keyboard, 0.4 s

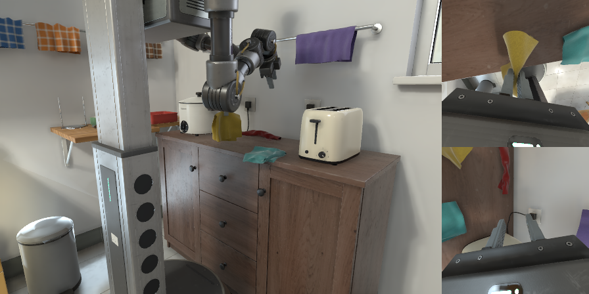R 221 -19 1151, 32 69 65, 31 -72 62, 42. L 20 124 1241, -1 100 -2, 34 -1 -94, 10. Base. Camera 1080, 0 23 97, 100 1 0

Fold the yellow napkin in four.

L> a35 r3 s23 k1 e13 j1 x5
